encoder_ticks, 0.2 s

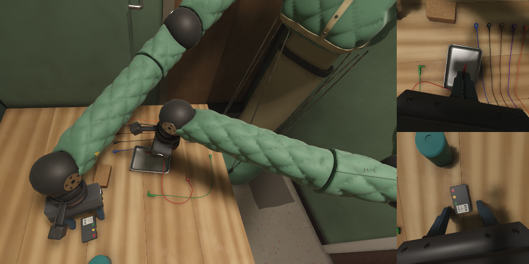R joints 54 3 -43 36 -134 71 -48, 1020 -45 18, 10 23 -97, 92 -40 0, 60. L joints 57 22 -84 89 -125 68 -161, 771 -76 67, 16 -20 -97, -77 -64 1, 4. Torso joints 882. Camera 960 161 636, -51 -29 -81, -69 69 19
2657,2086,1562,2461,525,2856,1499,60,2700,2296,1091,3061,621,2826,213,4,882

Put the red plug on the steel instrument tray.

2653,2102,1561,2503,527,2880,1516,60,2693,2292,1087,3048,616,2815,209,0,882
